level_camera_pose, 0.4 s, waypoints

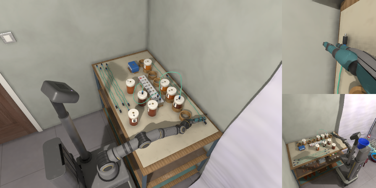R 445 1098 837, 38 -36 85, 76 65 -7, 40, tips 58 74 73, 29 123 78, 4 130 84. Base. Camera 1187, 0 73 68, 100 0 0
R611775459538464585576565493040t500500500i500500500m500500500 B500500500

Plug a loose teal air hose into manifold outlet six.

R610779460533486593584550478043t501499500i500500499m500507490
